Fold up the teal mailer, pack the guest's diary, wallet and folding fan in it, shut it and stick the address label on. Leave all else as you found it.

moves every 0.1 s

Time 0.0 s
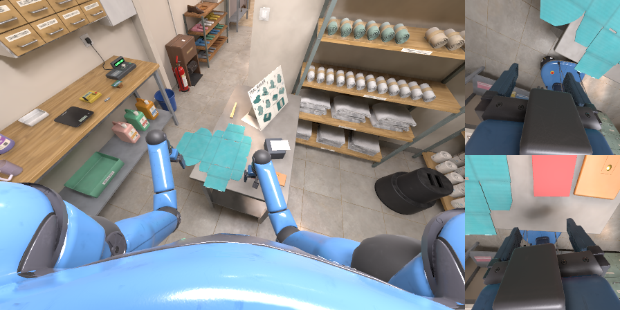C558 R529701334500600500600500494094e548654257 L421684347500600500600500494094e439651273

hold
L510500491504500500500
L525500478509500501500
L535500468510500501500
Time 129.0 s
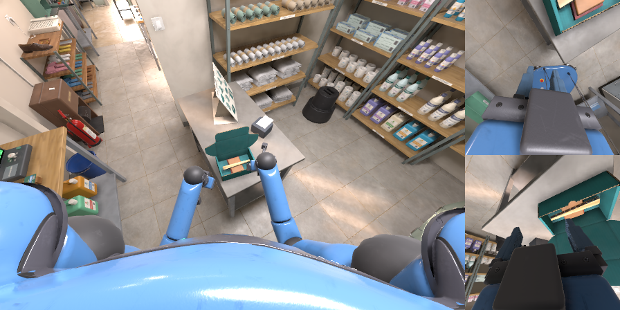C558 R531685345502593537400503499090e552655252 L467690324507597525596500471036e445655235

B513447575
B512449572
B511452567
B509457561
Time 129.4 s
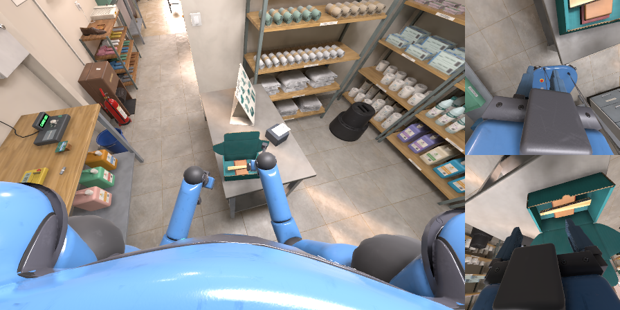C558 R531685345502593537400503499090e550655250 L467690324507597525596500471036e442655236

B508463553
B506470543
B504478531
B502487518
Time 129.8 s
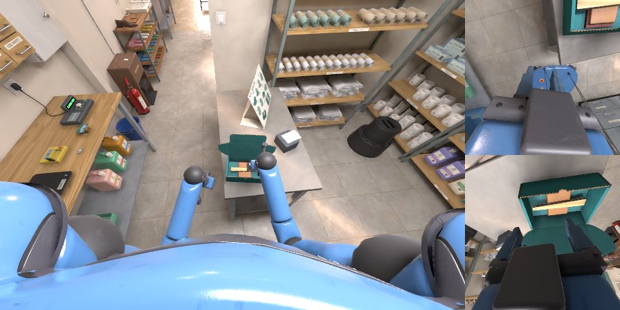C558 R531685344502593537400502499090e549655249 L467690324507597524596500471036e441655235

hold
hold
hold
hold
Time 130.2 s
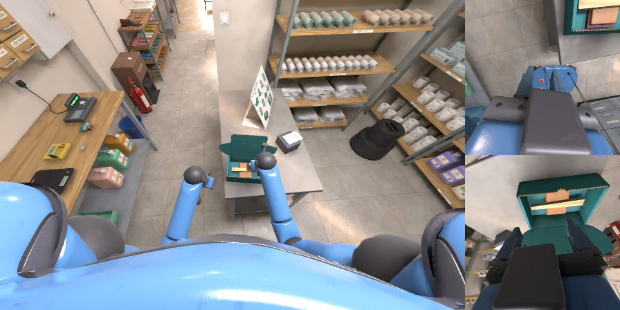C558 R532685345502593537400503499090e550655249 L468690324507597524596500471036e442655235

hold
hold
R501501500 L501501500
R500506500e500507500 L500506500e500507500
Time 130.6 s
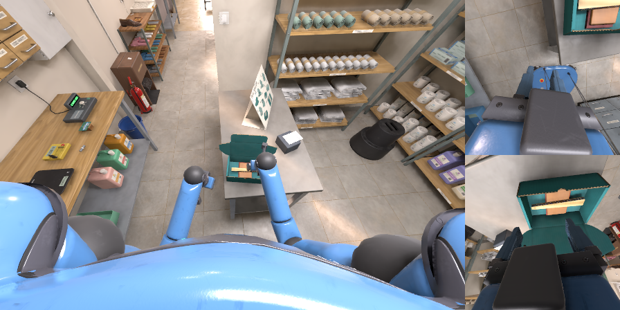C558 R531685344502593537400503499090e550655249 L467690324507597524596500471036e442655235

R499515500e500515500 L499515500e500515500
R499521500e500520500 L499521500e500520500
R500522500e500521499 L500523500e500521499
R501521500e500521500 L500521500e500521500
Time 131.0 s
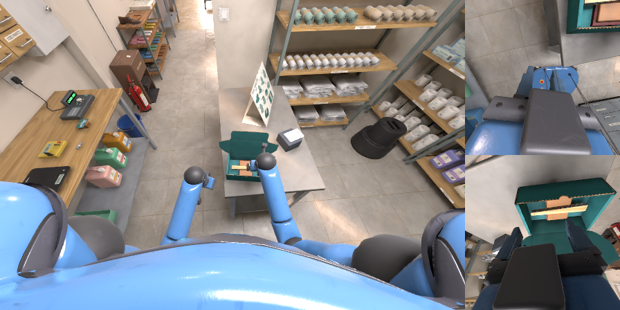C558 R532685344502593537400503499090e551655249 L468691324508597524596500471036e442655235

R500515500e500518501 L500514500e500519501
R500506500e500510501 L500506500e500510501
hold
hold
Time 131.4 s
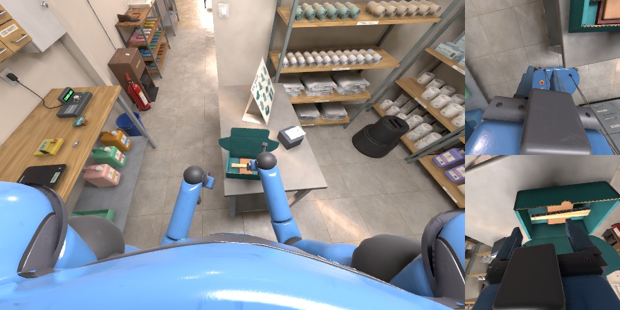C558 R532684345502593537400503499090e550655249 L467690324508597525596500471036e442655235

hold
hold
R507494505496510506460 L506493511493492490490
R514487510493519513460 L512485522487484481500
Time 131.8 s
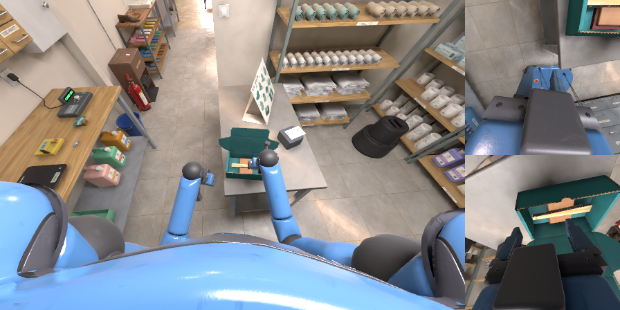C558 R533683346501594535400499505090e550655252 L469689326512597521597493475036e444655239

R517485514491522515460 L513482528484481478500
R517486514490522514500 L513482528482480478500
R516485513490523513460 L512480528482479478500
R516483512491523513460 L512479527483479478500
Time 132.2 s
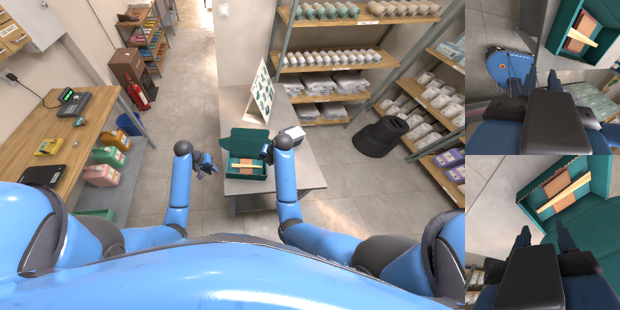C558 R541676351489597522413480544050e551652264 L475680339544590503588456516026e446654259

R516483512493523514473 L513479526481480479500
R516484514494523514500 L513479526478481479500
R517486515494522514500 L512479527476483480500
R518488516494522514500 L512479528474485481500
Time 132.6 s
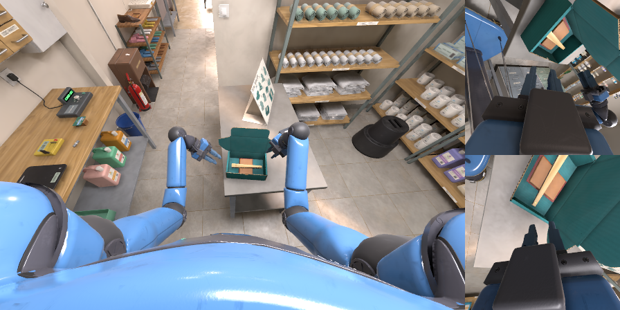C558 R548669358475595519439469573026e556649274 L480670351570571491563445555026e444650277

R519492517493523513500 L512478528474485481500
R519494518493523513500 L511477528474484481500
R519496517492522514500 L511477528474485481500
R520498516490521514500 L511477528474486481500
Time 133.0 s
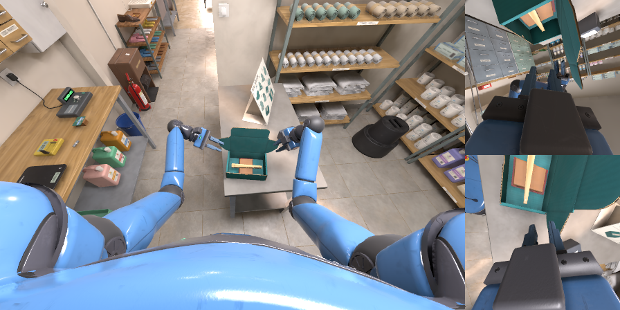C558 R557667366461590518474470592026e562645282 L486660363590542486532461586026e441643291

R520499516487519514500 L510477529473488481500
R520499516485518514500 L510477530473489480500
R520499516482516513500 L510477531473490480500
R518498514482514512500 L508478529475491481500
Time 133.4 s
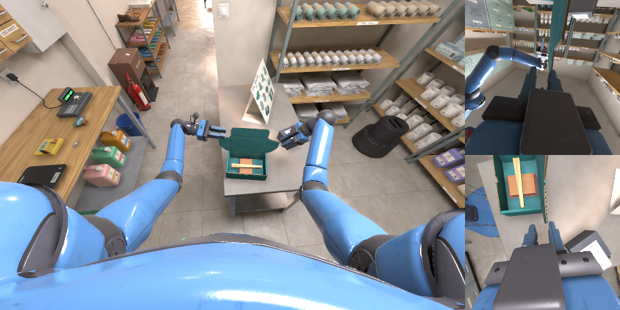C558 R564667372449585510501489599026e570637292 L489651375599512489512490599026e439636302

R511498508489508508500 L505486517485495488500
L502496505
hold
hold
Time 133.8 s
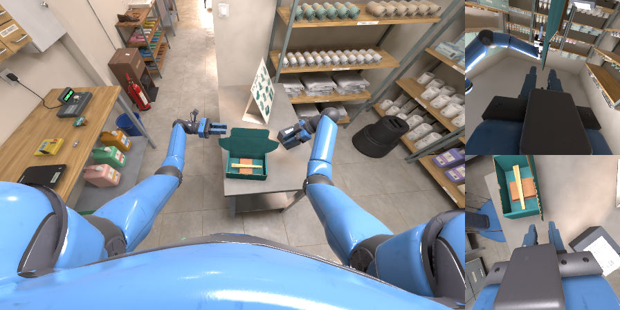C558 R567666374443582506509499600026e574632297 L491648380600500493507502600026e440633306

hold
hold
R500501502 L500501501
R499501502 L499501501
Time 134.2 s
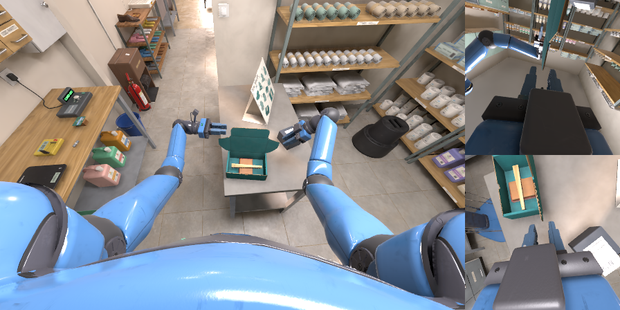C558 R567667374443582506509499600026e573632297 L490648380600500493507502600026e439633306

hold
hold
hold
R500500500
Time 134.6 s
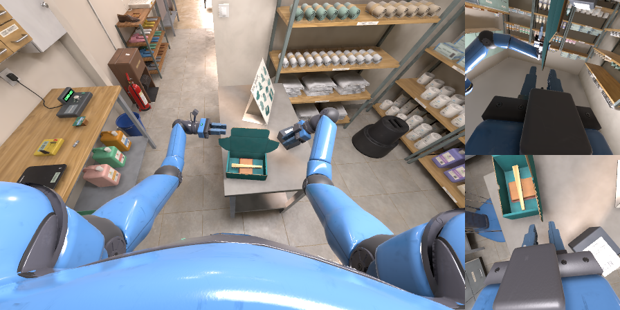C558 R567666374443582506509499600026e574632297 L490648380600500493507501600026e439632306

R497505500 L502500500
R489515499499500500500 L505500501
R484522499498500501500 L509500501501501500500
R484522500 L516500499
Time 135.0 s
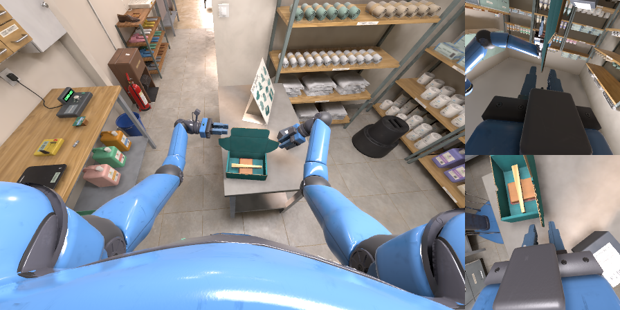C558 R563672374443582505509501600026e571633296 L492648380600500492508501600026e440632307

R486518501 L520500498
R491513500 L518500498
R495508500500500500474 L512499499500500500474
L506500499
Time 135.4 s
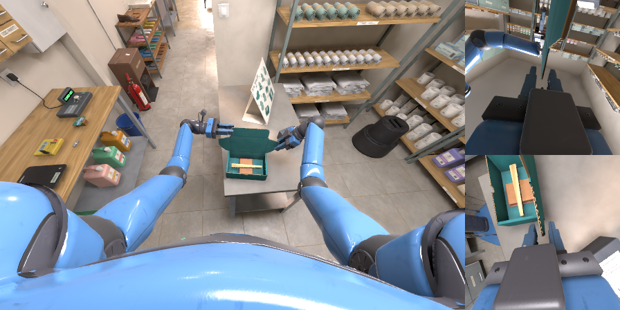C558 R558679374442582504509501600026e569634295 L500648380600500492508501600026e443633306

hold
hold
hold
hold
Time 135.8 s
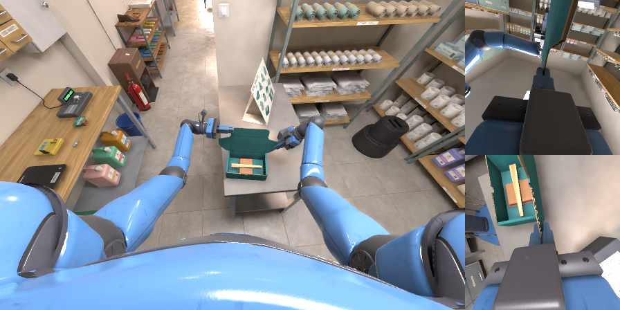C558 R558679374443582504509501600006e569634295 L500648379600500492508501600002e444633306

R500500498502500499500 L500500495505500499500
R500500495508500499500 L498501482520500498500
R499501492513500499500 L497504469535500497500
R499501491514500499500 L496509462546500496500
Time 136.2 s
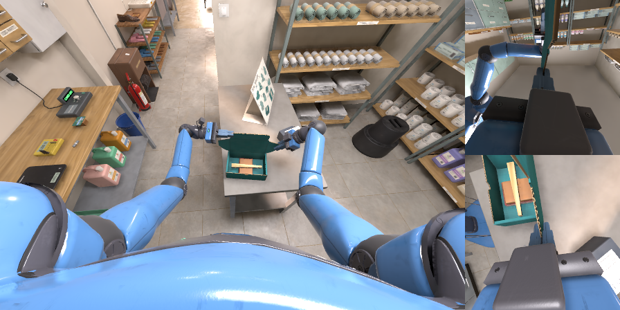C558 R558679372444581515508487599006e568639289 L499649370600500492507464593002e444639297

R499501492512500499500 L497513465550501496500
L498516476548501496500
R500501500501500500500 L499517486546501496500
L499518491544501496500
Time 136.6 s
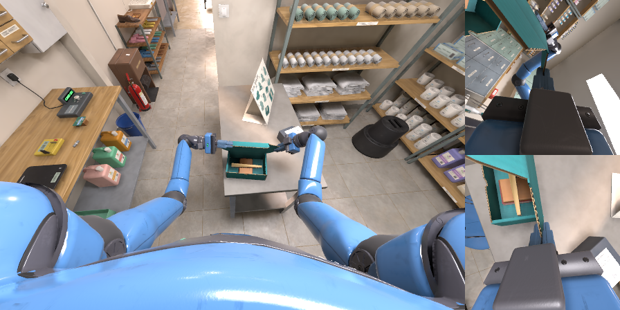C558 R558679371444580522508479597006e567644283 L498655362600500492504416554002e444646287

R500500501500500500500 L499519494543501497500
L499520496543501497500
L500521499543501497500
L500521502543501497500
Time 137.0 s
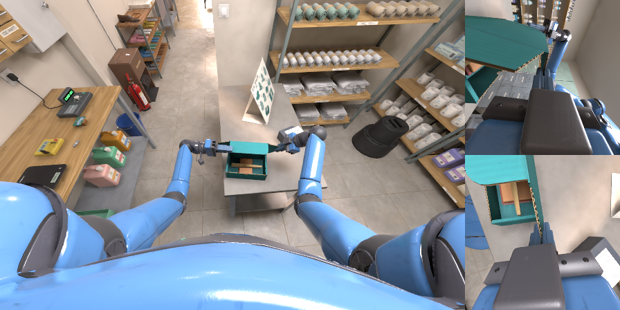C558 R558679371444580522508479597006e567644283 L498664360600499492498402482002e443646286

L500520506543500497500
L501519509543500497500
L501517511542500498500
L501515513541500498500
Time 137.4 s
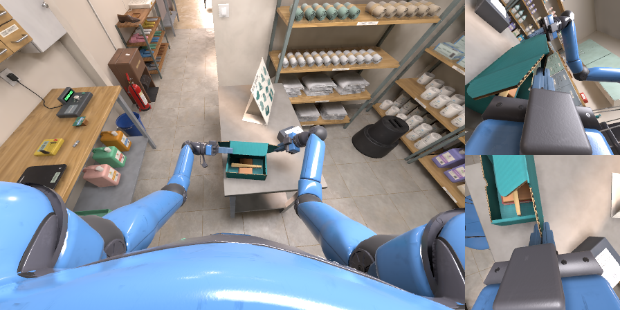C558 R558679371444580522508479598006e567643283 L499671363600499492494433426002e443643293

L501513514540500497500
L501510515536500498500
L501505510521500499500
L500500497490500502500
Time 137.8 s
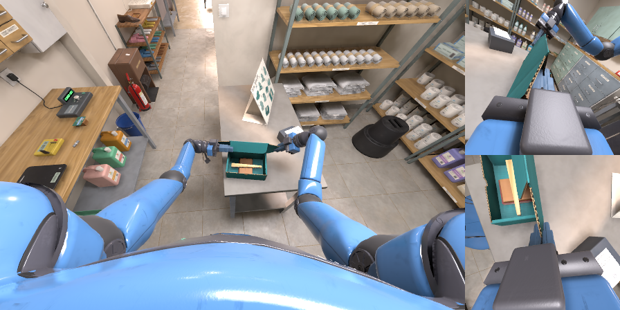C558 R558679371444580521508480598006e567643283 L499673368600500491492469405002e443636303

L499495487466500504522
L499491484459500504500
L499489486459500504528
L499488489461500503500
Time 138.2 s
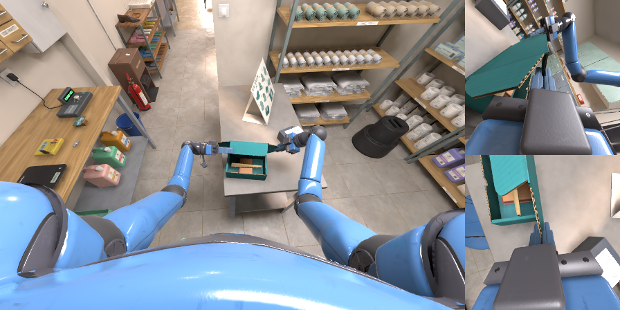C558 R558679371444580522508479597006e567644283 L499670362600500492495424435006e443643292

L493489493468500503500
L478492497479501502500
L470494501493502503496
L478495504512506509500
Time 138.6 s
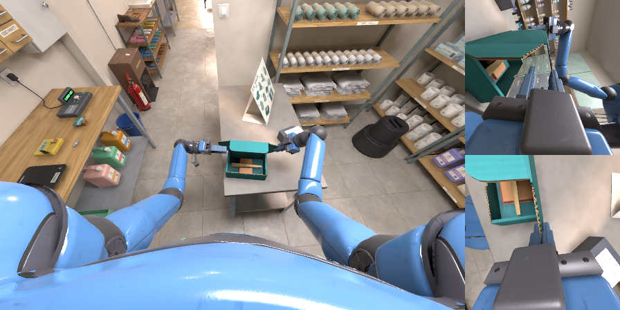C558 R558679371444580522508480598006e567643283 L489666361599504490500408460030e441644289

L488494507525510515500
L492494508530511518500
L492494508531511518500
L490496509530511517500
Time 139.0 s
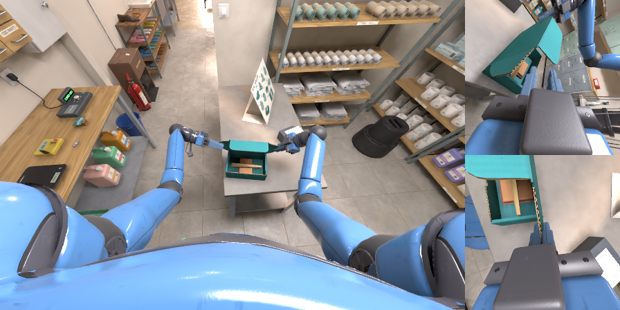C558 R558679371444580521508480598006e567643283 L485663364592536483511437423026e440641294

L489498512530511517500
L488503513530511518500
L488506513530511518500
L488509514530511517500
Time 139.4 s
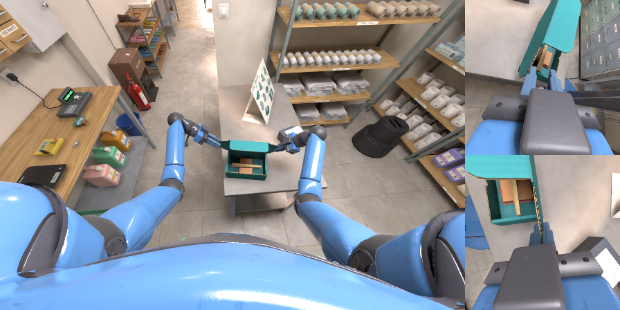C558 R558679371444580521508480598006e567643283 L480665370576565492507481402026e441640296

L488512514530511517500
L489512513530511518500
L491510511525509515500
L495505506513505508500
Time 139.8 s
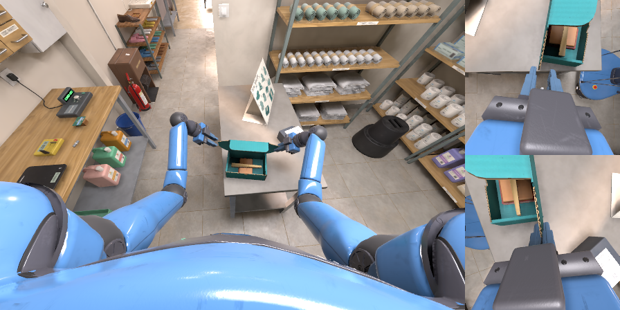C558 R558679371444580522508480598006e567643283 L476670375559580511492519402026e444643292

hold
hold
L500500500
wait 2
R500500499
hold
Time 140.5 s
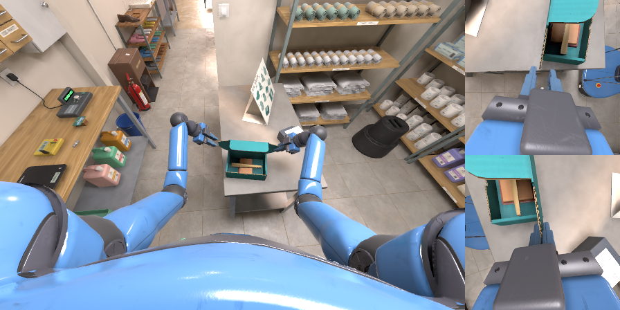C558 R558679371444580521508480598006e567643283 L475670375558580512492520402026e444643291

hold
L508511502
L516522503
L516522503
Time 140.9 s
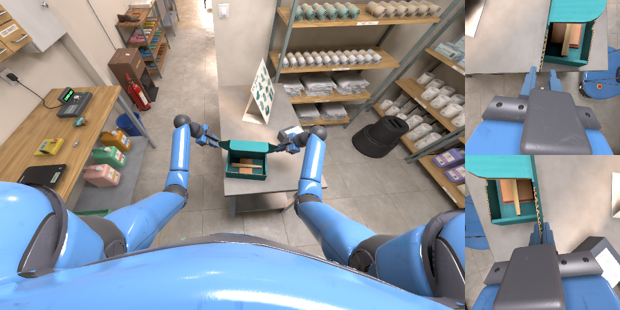C558 R558679370444580522508480598006e567644283 L479675376558580511491520402026e445643291

L512515502501500500474
L506508501
hold
hold
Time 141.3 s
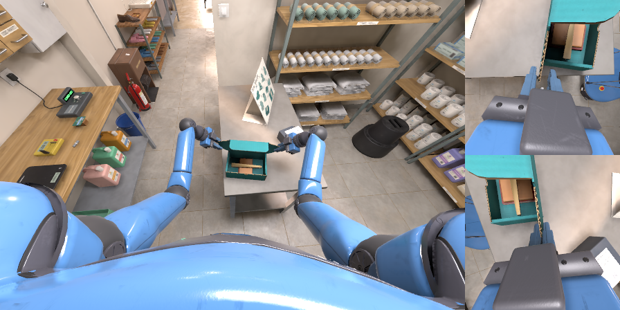C558 R558679370444580521508480598006e567644282 L482679377558580512491521403022e446644291

hold
hold
R500500499500502500500 L500500499500498499500
R499501495501513503500 L501501494500487497500
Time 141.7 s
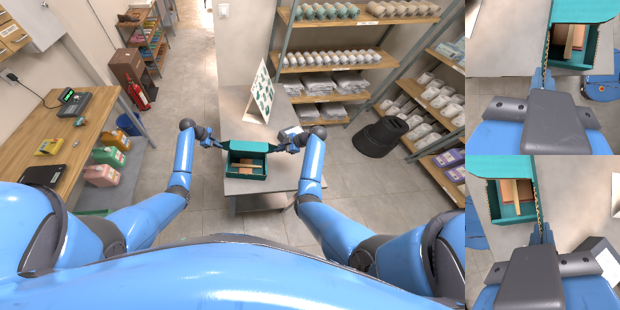C558 R558679370444580522509480597006e566644282 L482679377559580513493521402006e446644290

R498502490501524505500 L501502489499476495500
R496502486501529506500 L502503486499471494500
R494503487501530507500 L504503486500470494500
R492503489501530507500 L506503487500469493500
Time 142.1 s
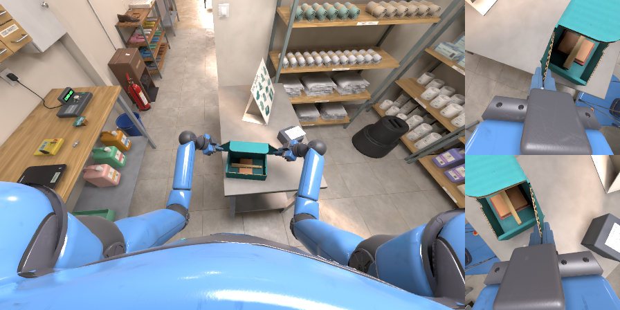C558 R557680366451575544549481585006e561652265 L483680372555575536533519408006e447651273

R491502490500530506500 L507503488499470493500
R490502491500530506500 L509503489499470493500
R489502492501530507500 L510503490500470494500
R487502493501530507500 L511503491500470494500
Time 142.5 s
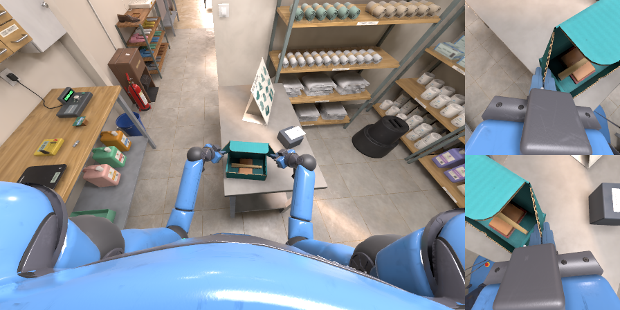C558 R553681362467572561580486559006e554655247 L485681367543572555569514429006e447655256

R486502495501530506500 L512502492499470493500
R486501497501530506500 L512502494499470493500
R486501498501529507500 L513502496500471493500
R486501499501529507500 L514501497500471494500
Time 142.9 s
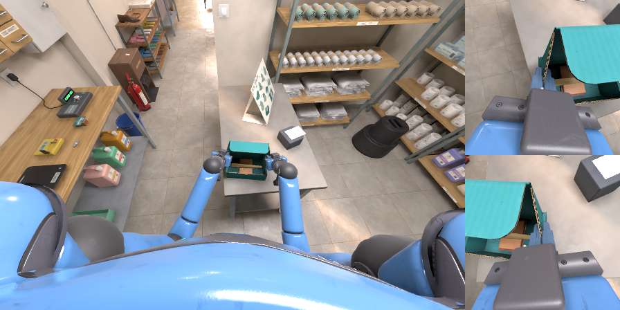C558 R547681359495568573599496511006e553655238 L491681364517568571596504472006e448655251

R487501500502527506500 L513502498501472494500
R491506497510517504500 L508507496509483495500
R497511493519506501500 L502512492518494496500
R499514490522500499500 L499515490522500498500
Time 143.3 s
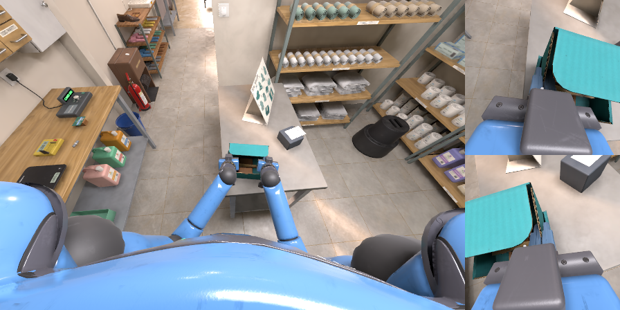C558 R543683358511560579599502484006e554655231 L494683362502560580600498499006e447655248

R499514490521500498500 L499515490521501499500
R499512493517500498500 L500513493517500499500
R499510496513499499500 L500511496513500499500
R500509498511500499500 L500510498511501499500
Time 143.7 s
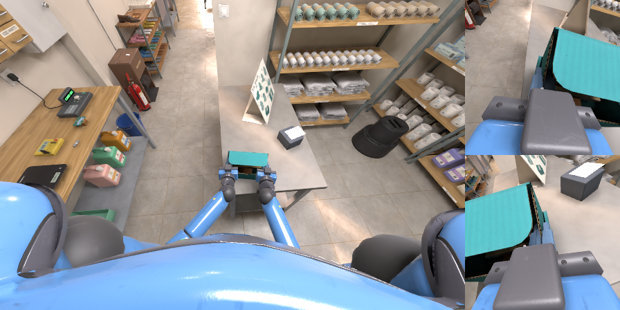C558 R543689355512533594599504486006e557654225 L494689359503533594600496498006e443655243

R500509498510500499500 L500509498511501499512
R499506498507500499500 L500506497507500499500
R499502498502500500500 L500503498502500500500
hold
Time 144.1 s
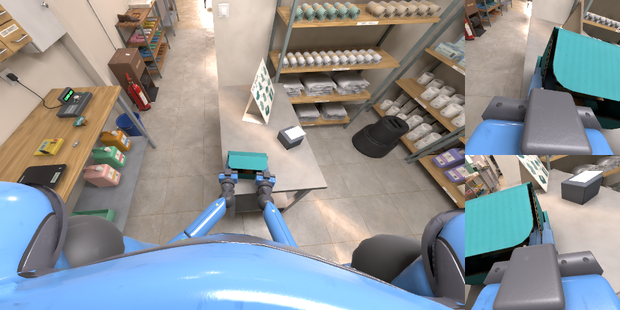C558 R543691354512522597599504486006e557654224 L494691358504522597600495497009e442655242

hold
R500501500
L500500499
L500495481
